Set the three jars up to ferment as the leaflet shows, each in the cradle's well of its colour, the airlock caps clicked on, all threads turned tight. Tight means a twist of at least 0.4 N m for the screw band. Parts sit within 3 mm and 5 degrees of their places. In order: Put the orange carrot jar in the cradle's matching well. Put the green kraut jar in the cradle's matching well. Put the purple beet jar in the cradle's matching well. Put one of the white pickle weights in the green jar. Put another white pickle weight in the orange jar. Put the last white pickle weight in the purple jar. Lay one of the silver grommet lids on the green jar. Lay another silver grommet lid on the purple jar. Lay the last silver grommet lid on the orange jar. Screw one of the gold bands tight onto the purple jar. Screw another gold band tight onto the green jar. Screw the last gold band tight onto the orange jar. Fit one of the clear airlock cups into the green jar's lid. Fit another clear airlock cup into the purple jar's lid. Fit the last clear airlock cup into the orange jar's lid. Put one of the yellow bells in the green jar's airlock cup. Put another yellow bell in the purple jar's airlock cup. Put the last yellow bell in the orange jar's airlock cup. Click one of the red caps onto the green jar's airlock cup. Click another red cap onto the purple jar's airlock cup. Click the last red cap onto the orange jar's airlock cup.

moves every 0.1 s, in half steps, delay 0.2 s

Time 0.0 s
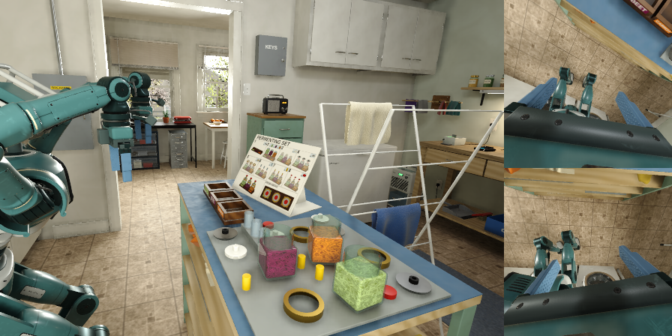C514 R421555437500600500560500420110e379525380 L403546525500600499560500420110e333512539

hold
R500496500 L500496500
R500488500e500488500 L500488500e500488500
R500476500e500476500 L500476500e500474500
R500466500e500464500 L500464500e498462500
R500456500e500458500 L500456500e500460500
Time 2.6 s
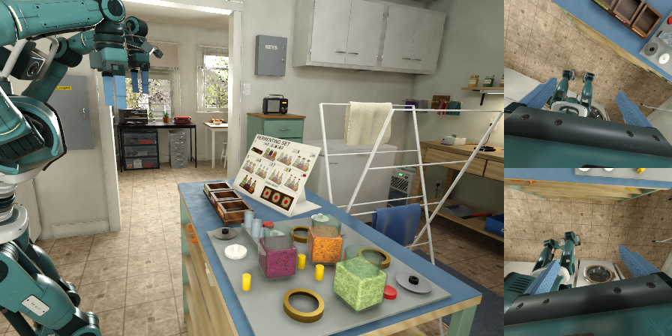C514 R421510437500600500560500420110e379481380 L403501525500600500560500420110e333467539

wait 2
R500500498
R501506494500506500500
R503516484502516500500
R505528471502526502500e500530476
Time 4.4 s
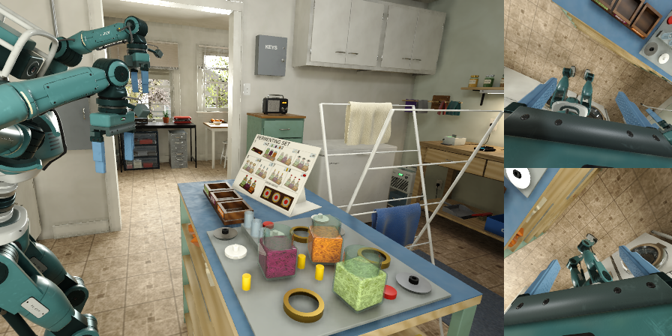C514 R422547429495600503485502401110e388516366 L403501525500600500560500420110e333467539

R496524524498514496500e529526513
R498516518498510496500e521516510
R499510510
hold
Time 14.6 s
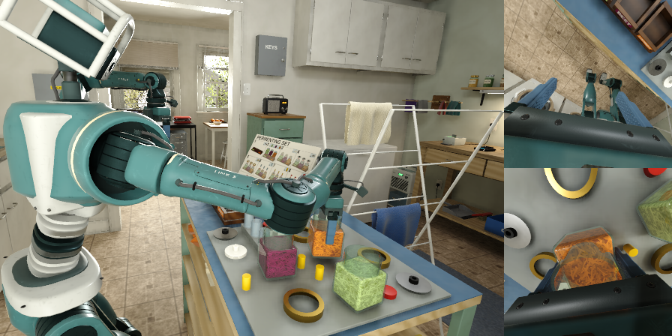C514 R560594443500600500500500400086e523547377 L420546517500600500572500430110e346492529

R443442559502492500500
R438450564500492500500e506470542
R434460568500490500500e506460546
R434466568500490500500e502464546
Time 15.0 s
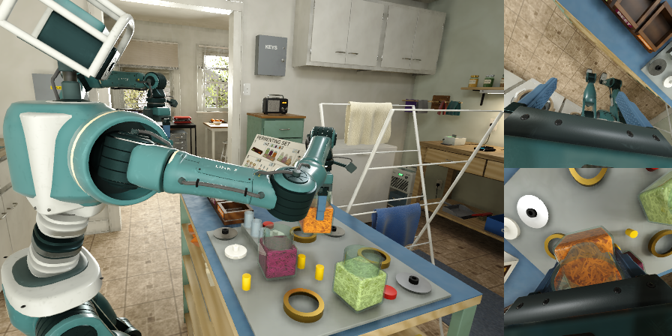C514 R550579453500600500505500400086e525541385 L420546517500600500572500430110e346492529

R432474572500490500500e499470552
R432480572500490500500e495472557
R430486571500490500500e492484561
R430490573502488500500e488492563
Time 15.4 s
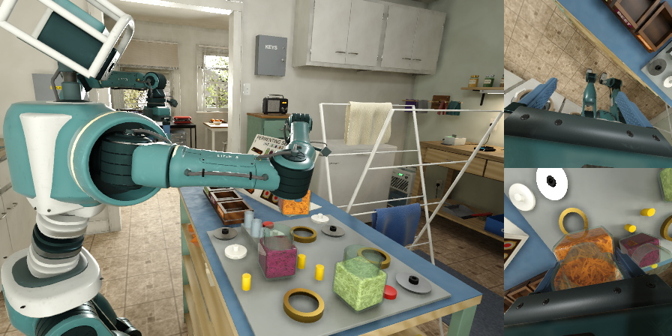C514 R537573466500600500512500401086e525536393 L420546517500600500572500430110e346492529

R430498573500488500500 L498502500
R430500573500490500500
R430504571500490500500
R430508571502490500500
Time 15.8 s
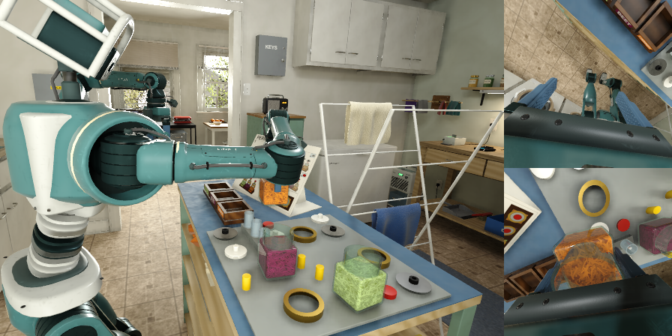C514 R520573483500600499521499402086e521534411 L420546517500600500572500430110e346492529

R432514570502490500500
R434520568500490500500
R438522564500490500500
R441522560502492500500
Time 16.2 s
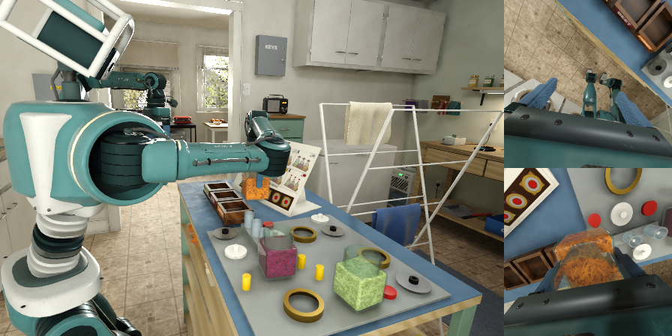C514 R505576498500600500528500404086e514535426 L420546517500600500572500430110e346492529

R452522549502494500500
R463522537500496498500
R478522522
R489518509500498500500
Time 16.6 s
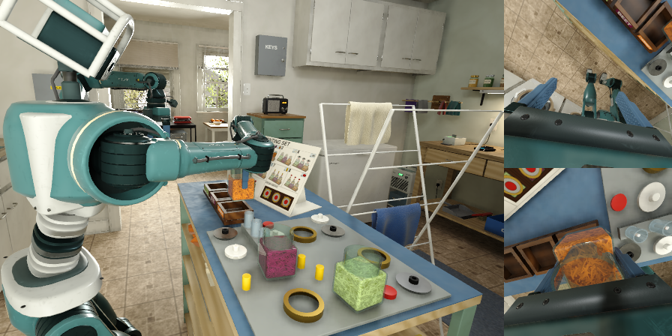C514 R494582509500600500533500406086e506536436 L420546518500600500572500430110e346492530

R498510500
hold
hold
hold
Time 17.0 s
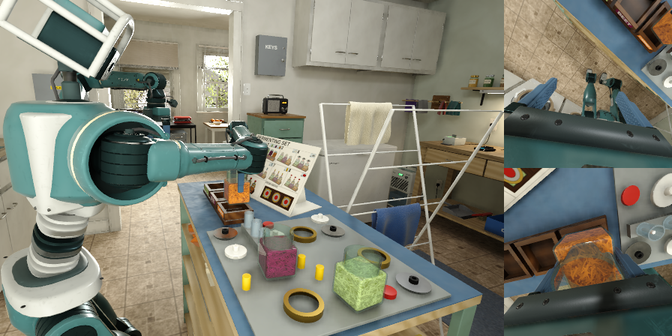C514 R492586511500600500534500406086e505538437 L420546518500600500572500430110e346492529

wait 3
R498500500
R496504500
R494506501
R494506501500498500500
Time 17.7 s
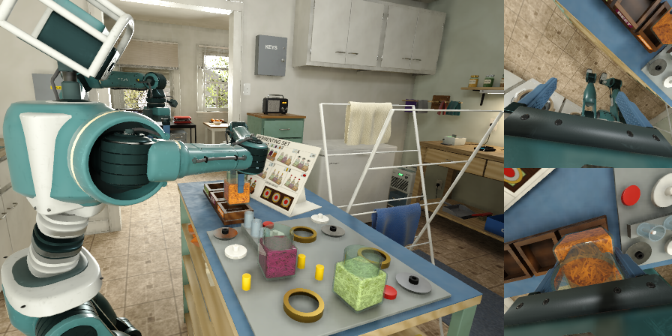C514 R492586511500600500534500406086e505538437 L420546518500600500572500430110e346492529

R494506499
R496506498
R498506498
R498508500
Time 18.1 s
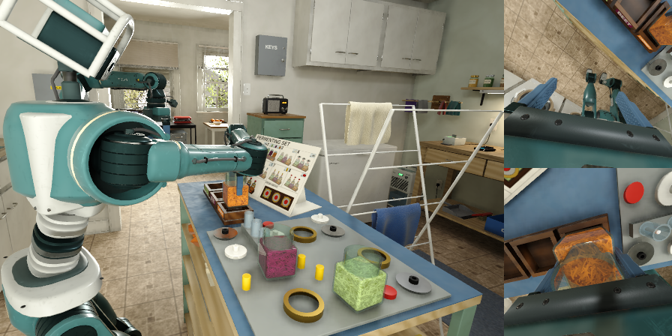C514 R490589511500600500535500406086e505539437 L420546518500600500572500430110e346492529

R498508500500498500500
R500506500
R500506498
R500506498
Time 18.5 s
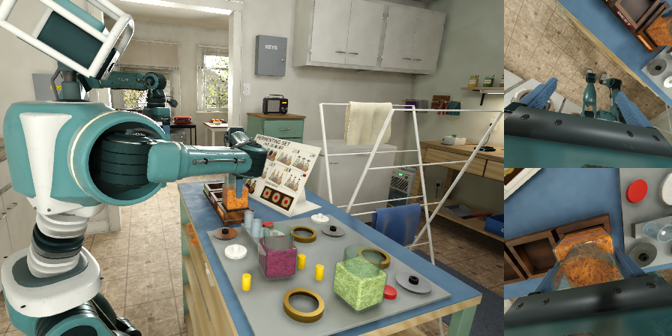C514 R490591512500600500536500407086e505540437 L420546518500600500572500430110e346492529

R498506500
R498506500500498500500
R498508500
R500508500
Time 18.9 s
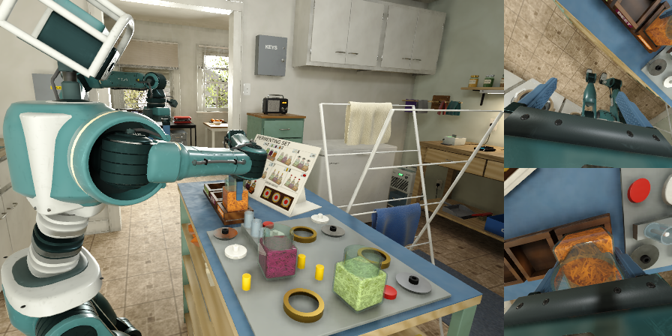C514 R490594511500600500536500407086e505542437 L420546518500600500572500430110e346492529

R500506500
R500506498
R500506498
R500506500
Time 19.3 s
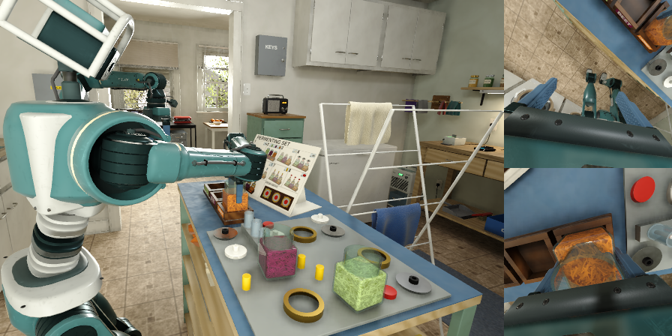C514 R490596512500600499537500407086e505543437 L420546518500600500572500430110e346492529

R500506500
R500504500
hold
hold
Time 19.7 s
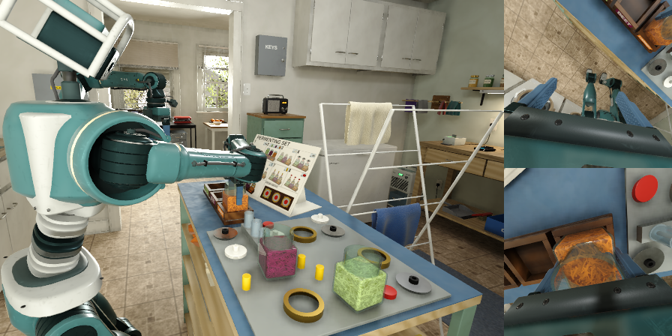C514 R490597511500600500537500407086e505544437 L420546517500600500572500430110e346492529

R500496500
R500496500500500500500
hold
hold
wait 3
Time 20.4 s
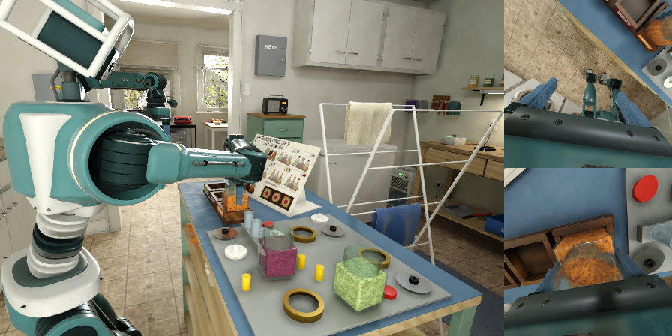C514 R490597511500600500537500407086e505544437 L420546517500600500572500430110e346492530

hold
R500500500500500500516
hold
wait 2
R500498498
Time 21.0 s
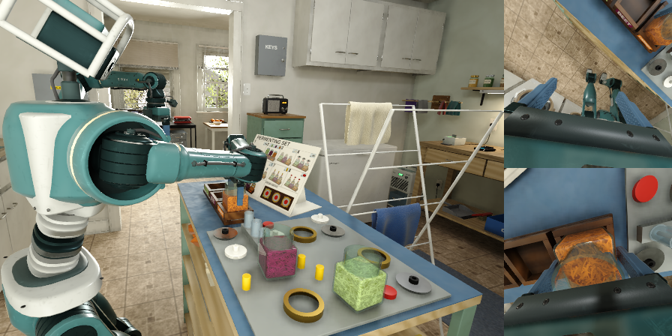C514 R490597511500600500537500407102e505544437 L420546517500600500572500430110e346492529

R498484498
R498464500
R500440502
R500424500
R501424494500502500500
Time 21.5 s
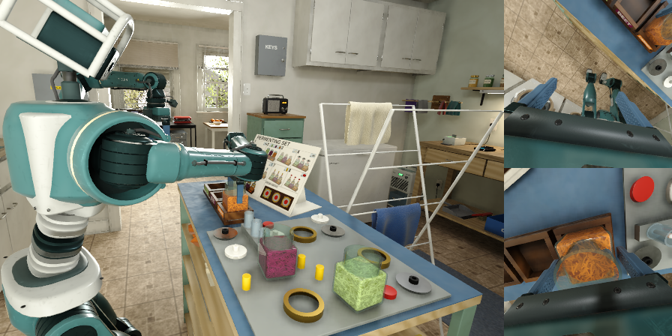C514 R490594511500600500537500407102e505542437 L420546517500600500572500430110e346492530

R505436486500504500500
R518450460500510498500
R530460433500516498500
R540472408500522498500e558482414
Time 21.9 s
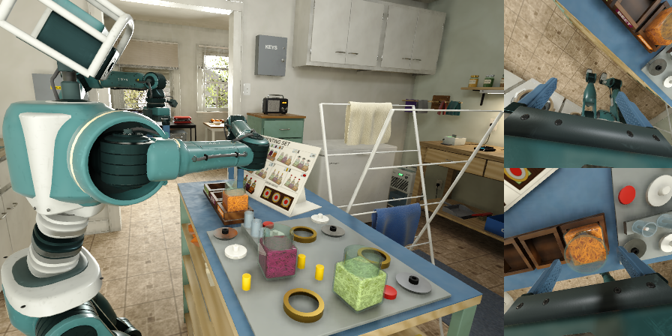C514 R491578509500600500535500406102e508533434 L420546517500600500572500430110e346492530

R546480393500526498500e559480398
R550488385500528498500
R551492381500530498500
R551498381498534498500
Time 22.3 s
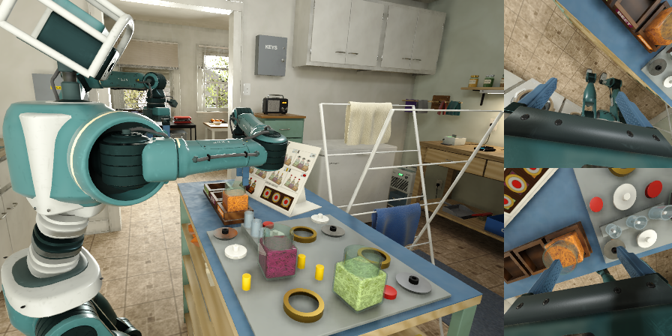C514 R500572489503600501519500402102e520530414 L420546517500600500572500430110e346492530

R551500381498534498500
R551504379498534496500
R551504379498534496500
R551504381498534496500
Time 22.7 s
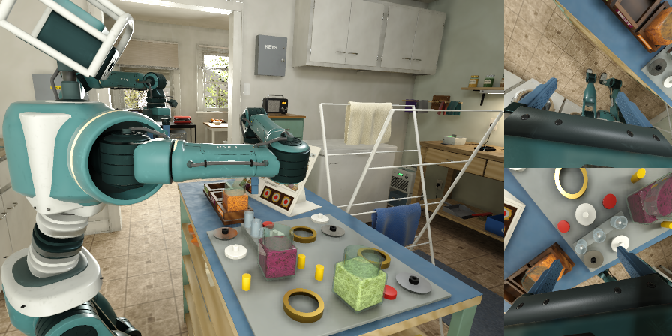C514 R511571464505600500495500400102e525531388 L420546517500600500572500430110e346492530

R551504381498534496500
R551506381498532496500
R550506383498530498500
R544506394498526498500
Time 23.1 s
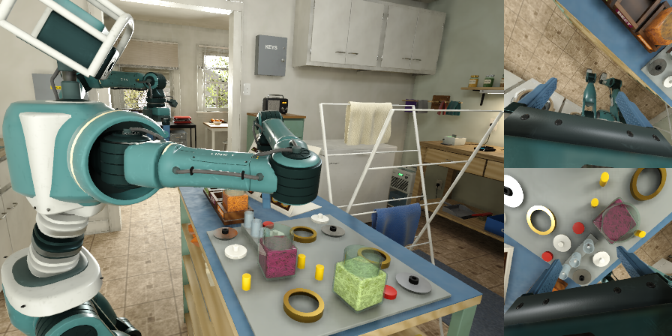C514 R521572442507600498473500404102e524532369 L420546517500600500572500430110e346492530

R540506408498520498500
R531504427498514498500
R523502446498510498500
R513502469500506498500
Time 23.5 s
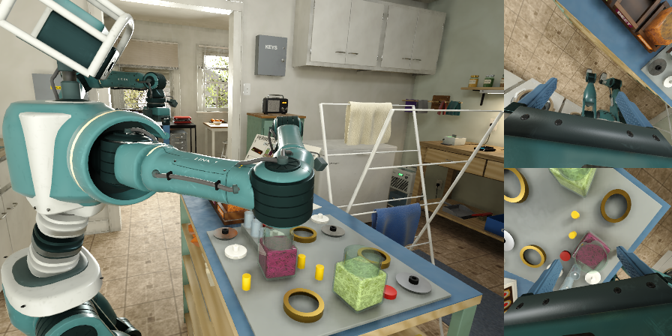C514 R531573420508600496456500410102e516531348 L420546517500600500572500430110e346492530

hold
hold
hold
hold
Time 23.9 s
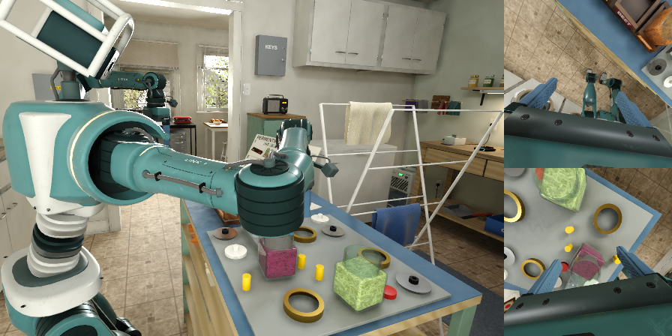C514 R535573412509599495451501413102e512531342 L420546517500600500572500430110e346492530

B501503502
B502507506
B503513511
B504519516
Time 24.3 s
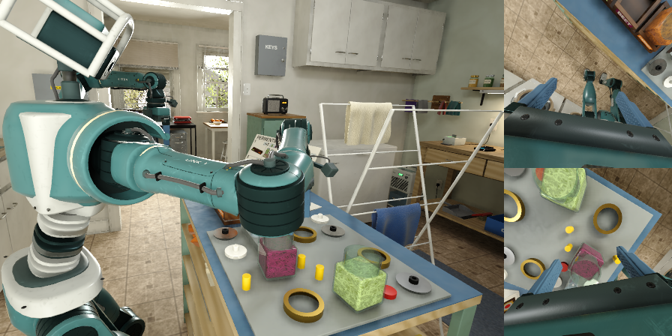C514 R534574413509599495451500413102e512531342 L420546518500600500572500430110e345492530

B506525520
B507529523
B507532525
B508535527
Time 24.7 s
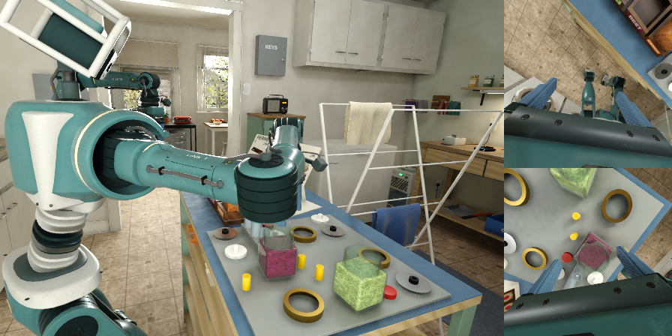C514 R530573425509599496455500411102e511531354 L411546525500600500575500434110e336492534

B508536529
B508537530
R500500500 B508536529
B508535528
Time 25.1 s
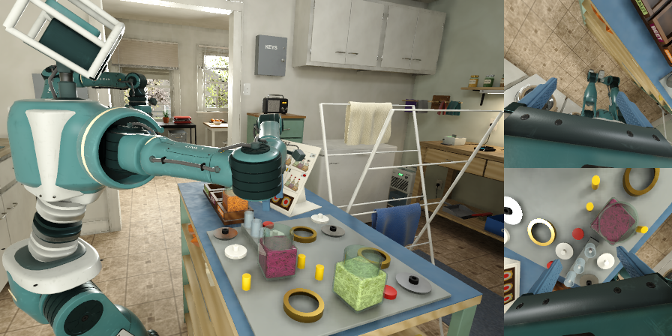C514 R519573451510599496464500407102e506531381 L392546540500600500580500441110e314492542

B507532526
B506529524
B506524520
B505520516
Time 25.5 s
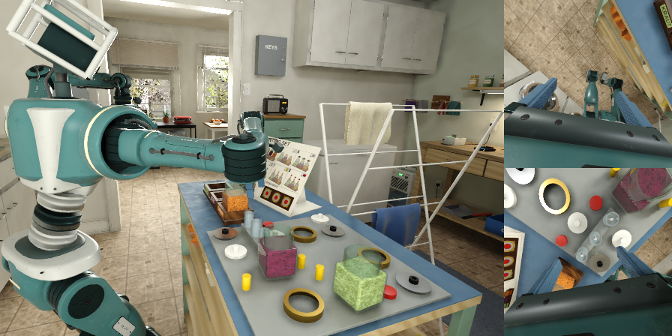C514 R508573473510599497471500404102e501531402 L373546551500600500585500447110e296492547

B503514511
B502509507
hold
hold
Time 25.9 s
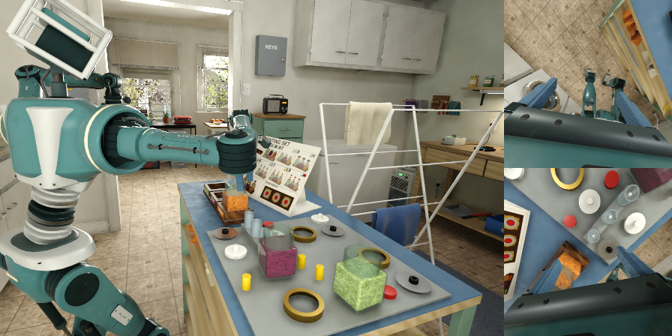C514 R501573484510599498475500403102e498531410 L363546557500600500587500451110e289492549

hold
hold
hold
hold
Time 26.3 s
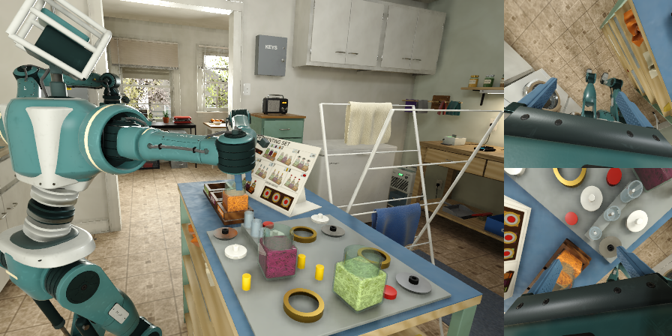C514 R501573485510599498476500403102e497531411 L363546557500600500587500451110e288492549

hold
R514500481500504500508
R532500459500510498500
R549502437500516498500
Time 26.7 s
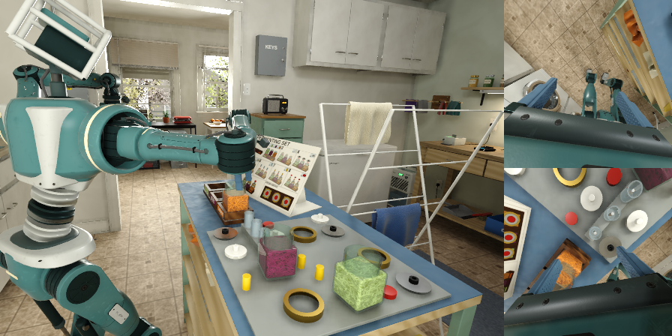C514 R502573484510599498475500403103e497530410 L363546557500600500587500451110e288492549

R561502422500520498500
R572502409500524498500
R579502398498528496500
R583502394498532496500
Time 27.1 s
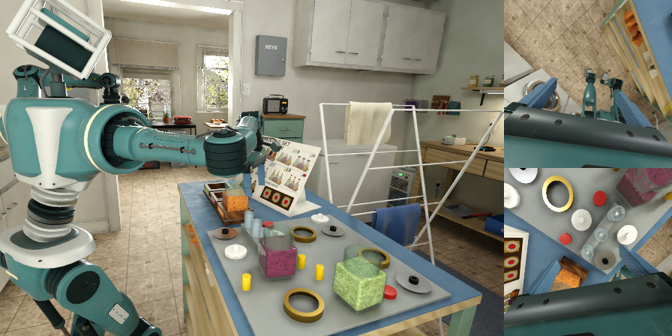C514 R514574468511599496461501408110e491528397 L363546557500600500587500451110e288492549

R583502394498534496500
R581504392498536496500e475500466
R581504392496536496500
R583504394496536496500
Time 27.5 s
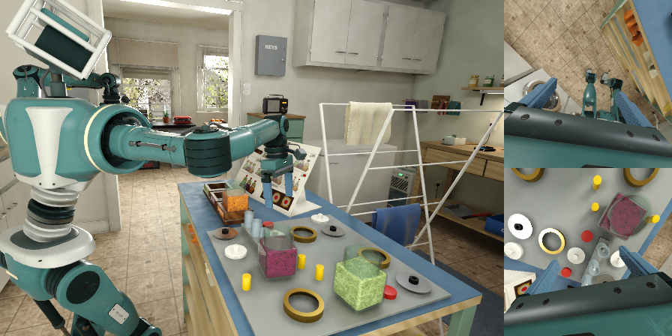C514 R530574449512599492443500418110e485526389 L362546557500600500587500451110e288492549

R583504394496534496500
R581502394496534496500
R579502396496532496500
R575504403496528496500
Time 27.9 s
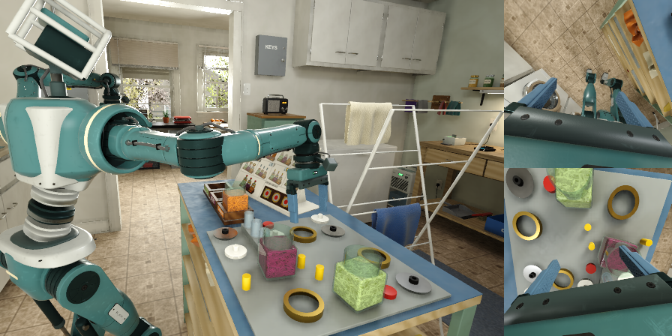C514 R548575426511599487423500436110e483526386 L363546557500600500587500451110e288492549

R572506409498524496500
R560506426498520496500
R545508444498514498500
R529514467498508498500
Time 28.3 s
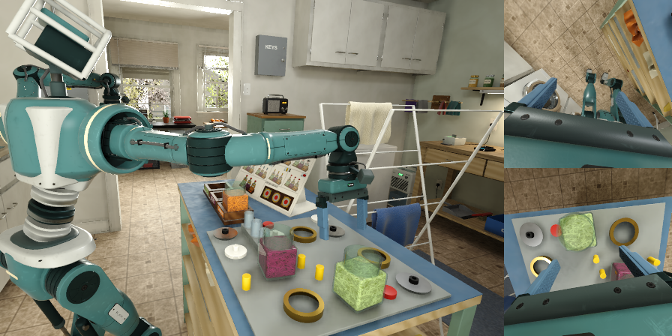C514 R563576406509598483412500453110e486526390 L363546557500600500587500451110e288492549

R517518484498504498500
R508512495
hold
hold
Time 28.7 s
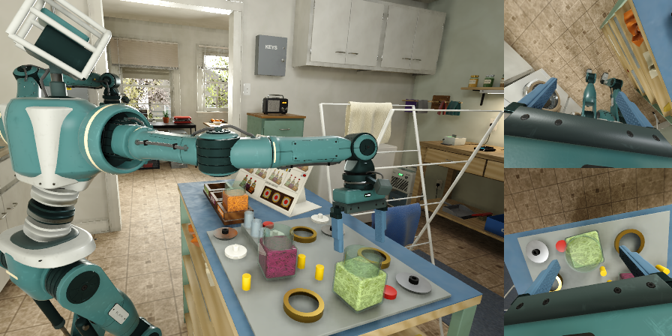C514 R569579399509598481409500458110e490528396 L363546557500600500587500451110e288492549

hold
hold
R502518502
R506534503500498500500
R509546505500496500500
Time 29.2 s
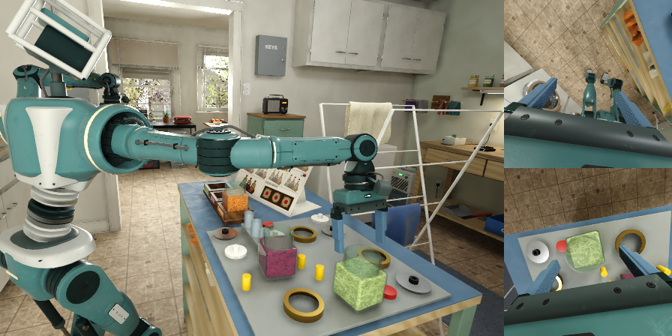C514 R569579399509598481409500458110e490528396 L363546557500600500587500451110e288492549

R509550505
R506552503500498500500
R504548502500498498500
R502540500
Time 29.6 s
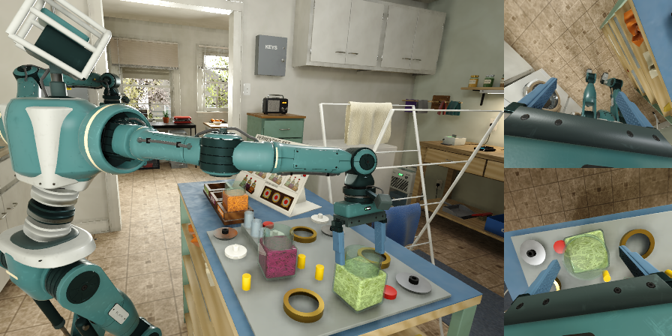C514 R570589400509598481410500456110e491529398 L363546557500600500587500451110e288492549

R502534500
R500526500
R500518500
R500508500
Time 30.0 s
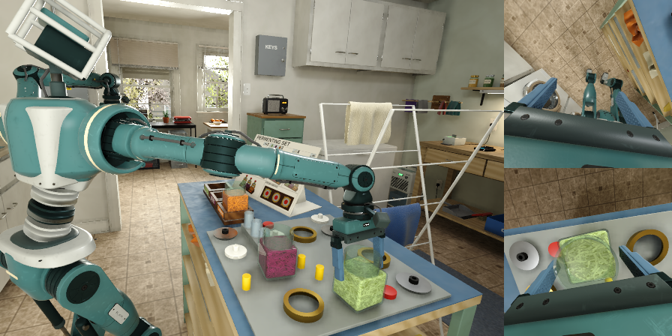C514 R571599400509598482410500455110e492530400 L362546557500600500587500451110e288492549

hold
hold
R500500500
R500500500500500500460
R500500500500500500460
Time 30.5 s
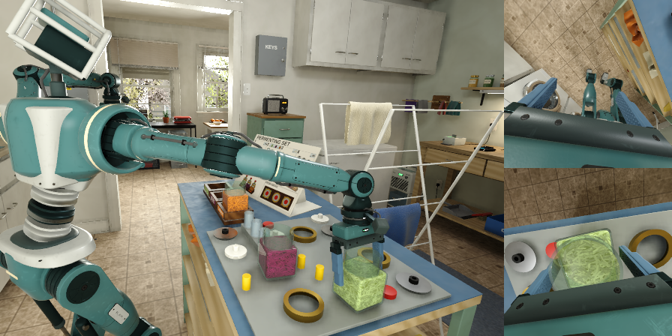C514 R571600401509598482410500455110e492530400 L363546557500600500587500451110e288492549

R500500500500500500460
R500500500500500500460
R500500500500500500460
R500500500500500500490
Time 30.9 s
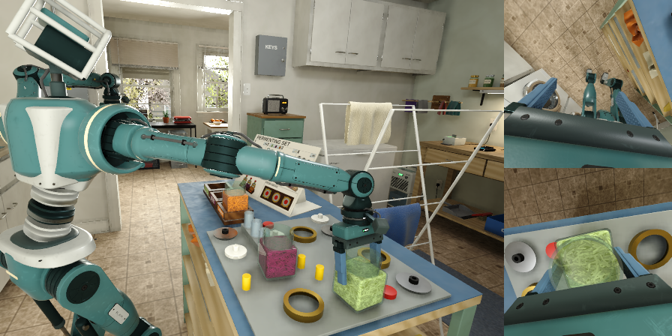C514 R571600400509598482410500455086e492530400 L362546557500600500587500451110e288492549

R500496500500500500490
R500478500500500500490
R498454502
R495432509500498500500
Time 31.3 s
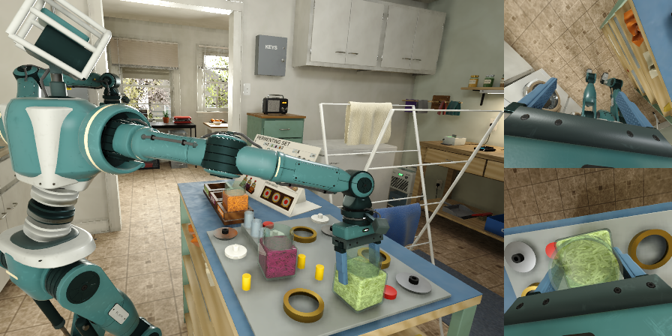C514 R571600401509598482411500455086e492530400 L363546557500600500587500451110e288492549

R494422523500494500500
R488424547500488500500
R482432570500486500500
R478442584500484500500e500502496
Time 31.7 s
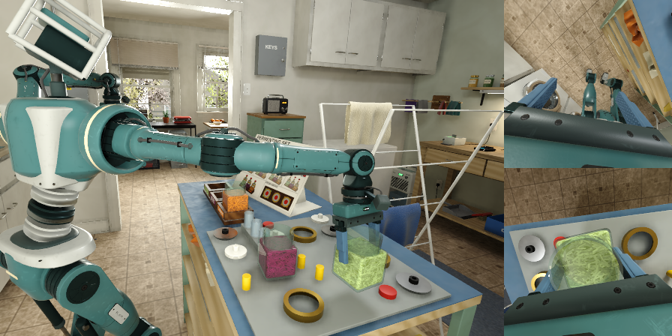C514 R570586404510598482412500453086e491529398 L363546557500600500587500451110e288492549

R474450593502482500500e502506504
R471460597502480500500
R469466597500480500500
R467468597500480500500
